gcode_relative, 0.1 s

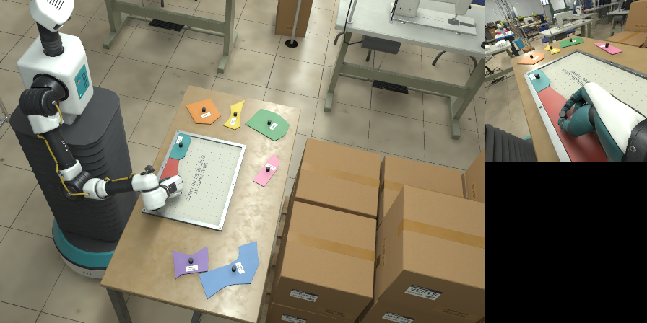R 429 -143 28, -47 53 -71, 78 63 -5, 4, tips 14 31 124, 17 57 126, 6 44 70, -10 40 62, -20 38 55. Base. Camera 837 -1140 1517, -7 62 -78, 97 21 8

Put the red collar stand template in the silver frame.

G91 G1 X-0.4 Y0.5 Z-0.5 A0.0 B0.0 C0.0 S0.0
M100 (thumb) -0.5 -3.0 0.7
M100 (index) -0.1 2.6 1.7
